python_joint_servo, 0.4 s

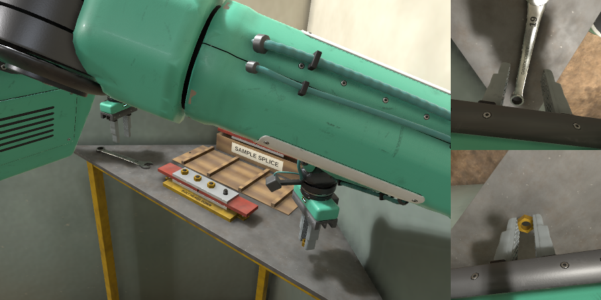R joints 59 58 -91 105 -114 69 -90, 496 -319 902, -1 0 -100, 61 79 0, 18. L joints 68 60 -98 105 -109 68 -29, 507 343 933, 0 0 -100, -98 -20 0, 40. Torso joints 813. Base. Camera -83 -532 1403, 71 55 -45, 63 -78 4
right.servo_j([1.036, 1.005, -1.593, 1.830, -1.989, 1.200, -1.572])
right.gripper.move(0.018)
left.servo_j([1.187, 1.054, -1.704, 1.839, -1.899, 1.180, -0.501])
left.gripper.move(0.040)
torso.move(0.813)
base.move(0.000, 0.000, 0.000)

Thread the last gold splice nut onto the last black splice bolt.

right.servo_j([1.076, 0.802, -1.606, 1.831, -2.015, 1.298, -1.643])
right.gripper.move(0.014)
left.servo_j([1.187, 1.055, -1.704, 1.840, -1.899, 1.180, -0.501])
